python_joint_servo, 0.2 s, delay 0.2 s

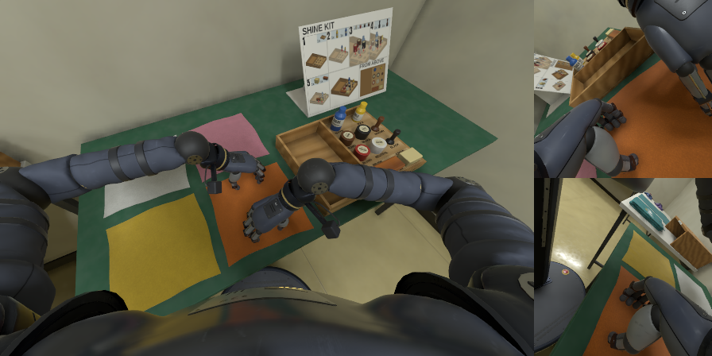R joints 50 38 -75 131 75 -67 -26, 272 -15 15, 0 1 -100, -33 94 1, 55, tips 14 12 124, 21 82 125, 4 82 125, -12 82 122, -28 84 109. L joints 66 43 -84 117 67 -50 3, 430 40 15, 0 -1 -100, -33 94 -1, 54, tips 15 -12 124, 21 -81 125, 4 -81 125, -12 -82 122, -28 -84 109. Torso joints 628. Base. Head -3 57. Camera 119 -4 525, 54 -3 -84, -5 -100 0
right.servo_j([0.875, 0.670, -1.307, 2.292, 1.308, -1.164, -0.446])
right.gripper.move(0.055)
right.move_thumb(0.014, 0.012, 0.124)
right.move_index(0.021, 0.082, 0.125)
right.move_middle(0.004, 0.082, 0.125)
right.move_ring(-0.012, 0.082, 0.122)
right.move_little(-0.028, 0.084, 0.109)
left.servo_j([1.147, 0.758, -1.472, 2.046, 1.175, -0.879, 0.058])
left.gripper.move(0.054)
left.move_thumb(0.015, -0.012, 0.124)
left.move_index(0.021, -0.081, 0.125)
left.move_middle(0.004, -0.081, 0.125)
left.move_ring(-0.012, -0.082, 0.122)
left.move_little(-0.028, -0.084, 0.109)
torso.move(0.628)
base.move(0.000, 0.000, 0.000)
head.move(-0.051, 1.002)

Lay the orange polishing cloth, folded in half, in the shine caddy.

right.servo_j([0.868, 0.675, -1.307, 2.291, 1.311, -1.156, -0.454])
right.gripper.move(0.010)
right.move_thumb(0.017, 0.044, 0.118)
right.move_index(0.021, 0.063, 0.123)
right.move_middle(0.004, 0.071, 0.124)
right.move_ring(-0.012, 0.073, 0.122)
right.move_little(-0.028, 0.074, 0.109)
left.servo_j([1.143, 0.760, -1.473, 2.046, 1.173, -0.872, 0.056])
left.gripper.move(0.010)
left.move_thumb(0.017, -0.043, 0.118)
left.move_index(0.021, -0.063, 0.123)
left.move_middle(0.004, -0.071, 0.123)
left.move_ring(-0.012, -0.073, 0.122)
left.move_little(-0.028, -0.074, 0.109)
head.move(-0.053, 0.999)
